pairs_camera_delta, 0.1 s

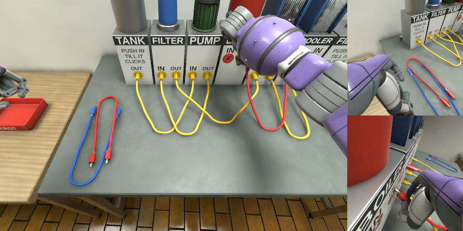R 275 -188 631, 0 34 94, 100 1 -1, 2, tips 21 36 104, 18 60 108, 7 45 63, -10 43 56. L -397 -31 419, 41 75 52, -18 63 -76, 16, tips 17 -25 106, 17 -69 108, 6 -43 74, -10 -40 66. Base. Head 0 52. Camera 502, 0 -62 -79

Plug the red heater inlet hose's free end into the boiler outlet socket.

R: position x=+0 y=+5 z=-2 rotation rx=-1.9 ry=+0.5 rz=+0.6 grip=-2 thumb thumb_x=+2 thumb_y=+23 thumb_z=-15 index index_x=+5 index_y=-24 index_z=-18 middle middle_x=+0 middle_y=+0 middle_z=+0 ring ring_x=+0 ring_y=+0 ring_z=+0 | L: position x=+0 y=+0 z=+0 grip=+1 thumb thumb_x=+0 thumb_y=+0 thumb_z=+0 index index_x=+0 index_y=+0 index_z=+0 middle middle_x=+0 middle_y=+0 middle_z=+0 ring ring_x=+0 ring_y=+0 ring_z=+0 | base forward=+0 left=+0 turn_left=+0.0 | head pan=+0.1 tilt=+0.0
